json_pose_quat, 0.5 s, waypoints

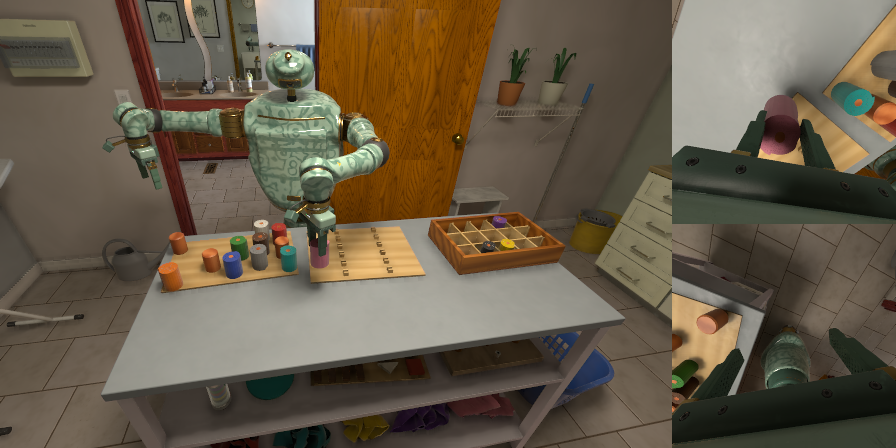R 372 -452 1032, -1 0 -100, -65 -76 1, 110. L 635 153 980, 0 0 -100, -79 -61 0, 41. Base. Camera 1328 235 1492, -85 -4 -53, -6 100 2
{"right": {"position": [0.372, -0.452, 1.032], "rotation": [0.002, 0.938, -0.345, -0.007], "gripper": 0.110}, "left": {"position": [0.635, 0.153, 0.980], "rotation": [0.002, -0.898, 0.441, 0.000], "gripper": 0.041}, "base": [0.000, 0.000, 0.000]}

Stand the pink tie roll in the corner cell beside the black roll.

{"right": {"position": [0.371, -0.451, 1.032], "rotation": [0.003, 0.938, -0.345, -0.006]}, "left": {"position": [0.634, 0.154, 0.980], "rotation": [0.002, -0.897, 0.441, 0.000]}, "base": [-0.013, 0.144, 0.224]}
